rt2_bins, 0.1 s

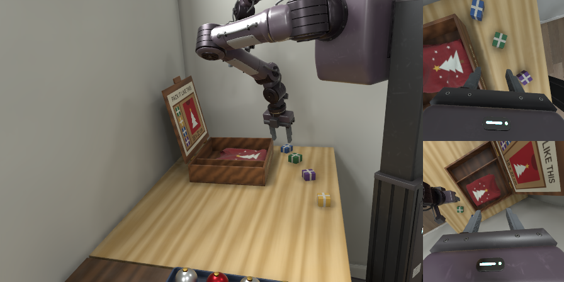R 575 41 421, 12 13 -98, 95 26 15, 56. L 386 -14 136, 9 -27 -96, -96 -29 -1, 56. Base. Camera -518 950 604, 78 -53 -33, -59 -81 -8

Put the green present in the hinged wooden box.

0 128 128 128 128 128 128 125 128 128 128 128 128 128 124 128 128 120
